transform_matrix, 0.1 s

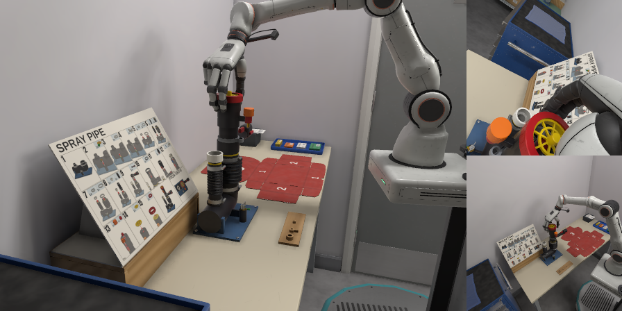R 672 66 379, 0 0 -100, 39 92 0, 94, tips 21 7 176, 33 123 178, 9 122 178, -14 57 94, -30 55 84. Base. Camera 526 1194 586, 11 -94 -32, -99 -12 1
matrix: -0.919 0.395 0.001 0.672 0.395 0.919 0.004 0.066 0.001 0.004 -1.000 0.379; gripper: 0.094; thumb: 0.021 0.007 0.176; index: 0.033 0.123 0.178; middle: 0.009 0.122 0.178; ring: -0.014 0.057 0.094; little: -0.030 0.055 0.084
base: 0.000 0.000 0.000

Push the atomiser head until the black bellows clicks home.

gripper: 0.084; thumb: 0.021 0.013 0.176; index: 0.033 0.117 0.178; middle: 0.009 0.117 0.178
